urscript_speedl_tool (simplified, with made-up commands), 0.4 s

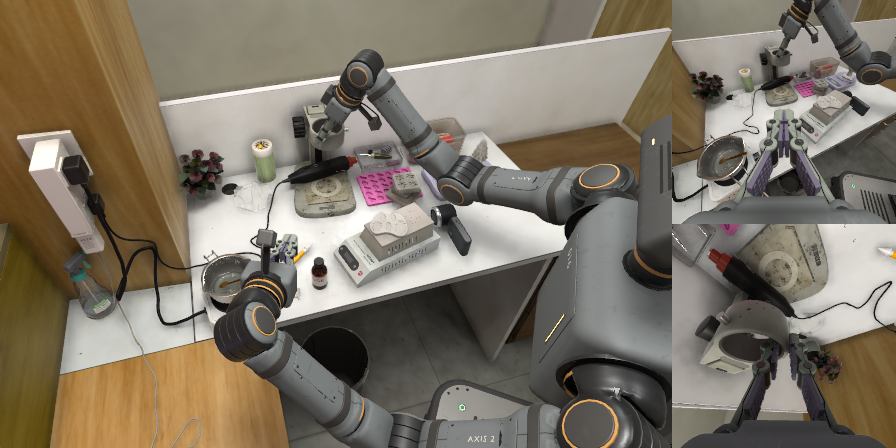R -37 700 918, -42 89 17, -39 -1 -92, 12. L -84 624 512, 16 33 93, 99 -2 -16, 0. Camera 899, 0 74 67, 100 0 0

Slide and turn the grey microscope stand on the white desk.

right: speedl(in_tool([-0.011, 0.031, 0.008, 0.22, 0.00, 0.44]), a=5)
right: rq_move(254)
left: speedl(in_tool([0.000, 0.000, -0.001, 0.00, 0.00, 0.00]), a=5)
left: rq_move(255)
